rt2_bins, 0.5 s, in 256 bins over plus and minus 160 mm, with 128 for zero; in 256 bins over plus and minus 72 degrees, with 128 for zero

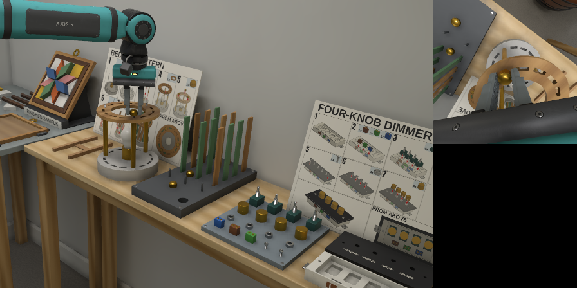R 615 -265 208, 0 1 -100, -59 81 1, 21. Camera -410 -1043 619, 83 42 -36, 47 -88 7

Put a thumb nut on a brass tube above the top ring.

0 128 128 124 127 128 50 231
